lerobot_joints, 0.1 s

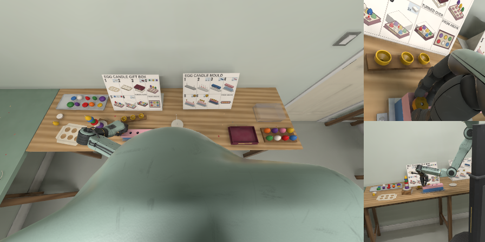R joints -52 19 82 -38 -105 91, 492 329 903, 0 1 -100, 68 -74 0, 17, tips 20 37 149, 31 73 150, 7 72 149, -13 52 68. Torso joints 755. Base. Camera 90 -15 1714, 43 -10 -90, -23 -97 0
{"j1.pos": -52.3, "j2.pos": 19.5, "j3.pos": 82.4, "j4.pos": -37.9, "j5.pos": -105.0, "j6.pos": 90.7, "grip.pos": 15, "thumb_x.pos": 20.2, "thumb_y.pos": 36.7, "thumb_z.pos": 148.6, "index_x.pos": 31.3, "index_y.pos": 73.4, "index_z.pos": 150.2, "middle_x.pos": 7.1, "middle_y.pos": 71.8, "middle_z.pos": 148.8, "ring_x.pos": -13.4, "ring_y.pos": 52.0, "ring_z.pos": 67.6, "t1.pos": 755.0, "forward.pos": 0.0, "left.pos": 0.0, "turn_left.pos": 0.0}

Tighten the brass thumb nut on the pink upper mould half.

{"j1.pos": -52.1, "j2.pos": 18.5, "j3.pos": 83.7, "j4.pos": -38.1, "j5.pos": -102.8, "j6.pos": 86.5, "grip.pos": 3, "thumb_x.pos": 20.2, "thumb_y.pos": 35.7, "thumb_z.pos": 148.6, "index_x.pos": 31.3, "index_y.pos": 74.3, "index_z.pos": 150.2, "middle_x.pos": 7.1, "middle_y.pos": 72.8, "middle_z.pos": 148.8, "ring_x.pos": -13.4, "ring_y.pos": 52.1, "ring_z.pos": 67.6, "t1.pos": 755.0, "forward.pos": 0.0, "left.pos": 0.0, "turn_left.pos": 0.0}
